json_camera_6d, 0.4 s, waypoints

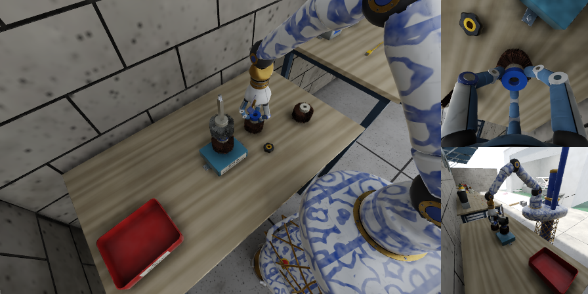R 133 -122 780, 5 56 83, -63 -63 46, 38, tips 0 -27 146, 23 13 145, -24 13 146. Base. Camera 669, -5 -55 -83
{"arm": {"position": [0.133, -0.122, 0.780], "rotation": [-0.777, 0.545, -0.317, -0.628, -0.627, 0.461], "gripper": 0.038, "thumb": [0.000, -0.027, 0.146], "index": [0.023, 0.013, 0.145], "middle": [-0.024, 0.013, 0.146]}, "base": [0.000, 0.000, 0.000]}

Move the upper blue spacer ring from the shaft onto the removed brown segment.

{"arm": {"position": [0.132, -0.121, 0.780], "rotation": [-0.776, 0.545, -0.317, -0.628, -0.628, 0.460], "gripper": 0.044, "thumb": [0.000, -0.030, 0.146], "index": [0.027, 0.015, 0.146], "middle": [-0.027, 0.015, 0.146]}, "base": [0.000, 0.000, 0.000]}
